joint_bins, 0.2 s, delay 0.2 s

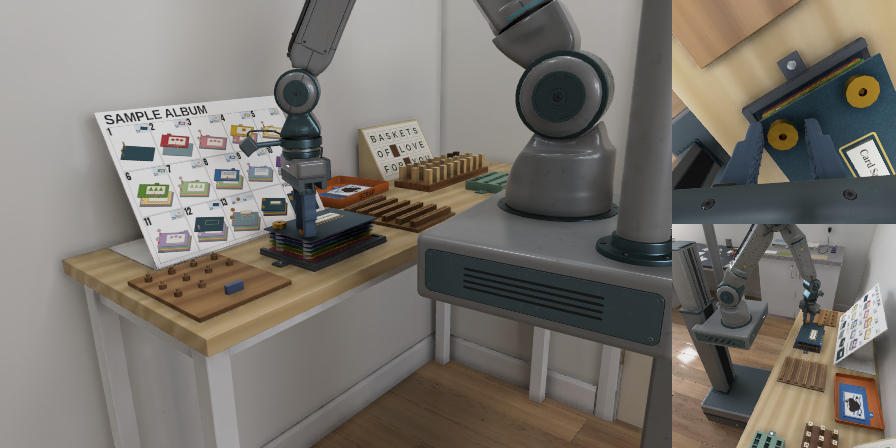R joints -8 30 15 127 -18 25 -21, 430 141 68, 0 0 -100, 85 -52 0, 35. Torso joints 510. Base. Camera -169 797 338, 60 -74 -29, -78 -62 -4

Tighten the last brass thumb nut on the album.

148 133 152 128 105 135 58 81 128 128 128 128
